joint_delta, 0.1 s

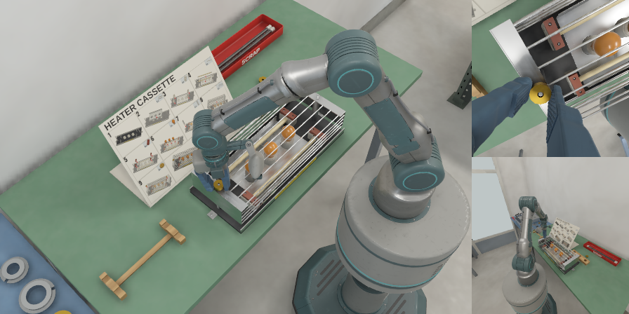R joints -43 27 105 -1 55 -94, 399 335 129, -8 -9 -99, -68 -72 12, 28. Torso joints 173. Base. Camera -171 858 1347, 41 -41 -82, -72 -69 -2

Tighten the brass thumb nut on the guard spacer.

R513496507547487772491
